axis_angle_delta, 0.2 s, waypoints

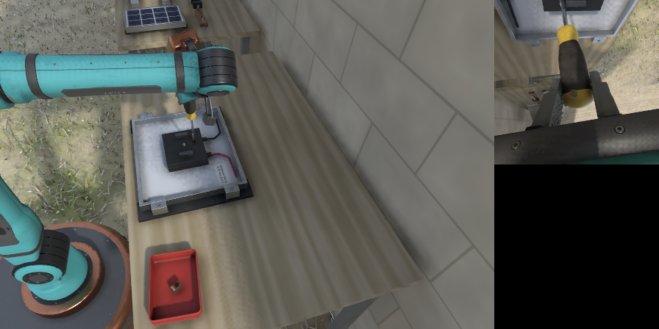R 594 -77 213, 3 71 -71, -100 4 1, 33. Camera 293 -721 734, 41 52 -75, 80 -60 3

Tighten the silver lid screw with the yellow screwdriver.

position: 0.1 0.1 -0.7; rotation: -1.00 0.03 -0.02 17.1; gripper: 2.3
